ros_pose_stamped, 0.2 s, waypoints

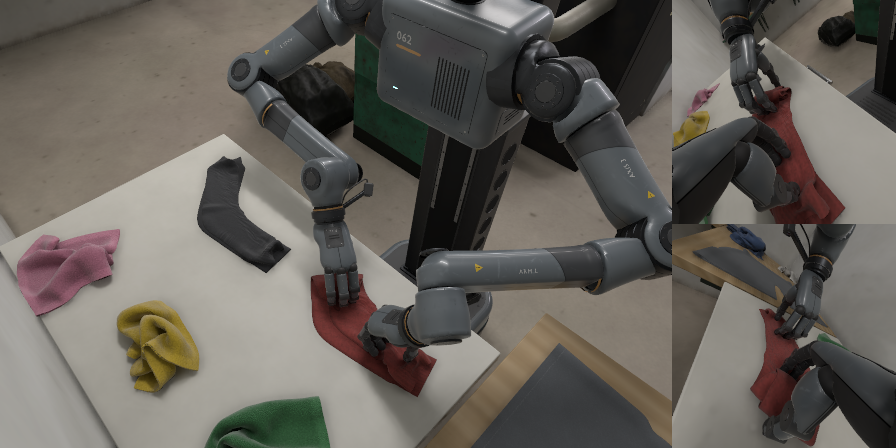R 424 65 144, 4 7 -100, 57 82 8, 65, tips 17 7 124, 27 87 124, 6 90 125, -16 87 121. L 462 234 147, -1 15 -99, -4 99 15, 34, tips 17 -21 123, 26 -72 124, 6 -72 125, -15 -72 121. Base. Camera 840 459 953, -47 -48 -74, -71 71 0
right_pose: {position: {x: 0.4243, y: 0.0652, z: 0.1435}, orientation: {x: 0.298, y: 0.954, z: 0.041, w: 0.009}}
right_gripper: {position: 0.0654}
right_thumb: {thumb_x: 0.0167, thumb_y: 0.0067, thumb_z: 0.1238}
right_index: {index_x: 0.0273, index_y: 0.0872, index_z: 0.1244}
right_middle: {middle_x: 0.0056, middle_y: 0.0899, middle_z: 0.1246}
right_ring: {ring_x: -0.0162, ring_y: 0.0868, ring_z: 0.1212}
left_pose: {position: {x: 0.4616, y: 0.2340, z: 0.1465}, orientation: {x: 0.018, y: -0.997, z: -0.075, w: 0.002}}
left_gripper: {position: 0.0342}
left_thumb: {thumb_x: 0.0167, thumb_y: -0.0212, thumb_z: 0.1233}
left_index: {index_x: 0.0258, index_y: -0.0719, index_z: 0.1241}
left_middle: {middle_x: 0.0056, middle_y: -0.0720, middle_z: 0.1247}
left_ring: {ring_x: -0.0148, ring_y: -0.0722, ring_z: 0.1205}
base: {forward: 0.0000, left: 0.0000, turn_left: 0.000}

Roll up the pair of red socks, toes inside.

right_pose: {position: {x: 0.4234, y: 0.0642, z: 0.1424}, orientation: {x: 0.298, y: 0.953, z: 0.046, w: 0.010}}
right_gripper: {position: 0.0505}
right_thumb: {thumb_x: 0.0172, thumb_y: 0.0188, thumb_z: 0.1233}
right_index: {index_x: 0.0267, index_y: 0.0796, index_z: 0.1245}
right_middle: {middle_x: 0.0056, middle_y: 0.0858, middle_z: 0.1241}
right_ring: {ring_x: -0.0162, ring_y: 0.0823, ring_z: 0.1212}
left_pose: {position: {x: 0.4617, y: 0.2345, z: 0.1451}, orientation: {x: 0.018, y: -0.997, z: -0.076, w: 0.003}}
left_gripper: {position: 0.0348}
left_thumb: {thumb_x: 0.0168, thumb_y: -0.0211, thumb_z: 0.1233}
left_middle: {middle_x: 0.0056, middle_y: -0.0723, middle_z: 0.1250}
left_ring: {ring_x: -0.0150, ring_y: -0.0722, ring_z: 0.1205}
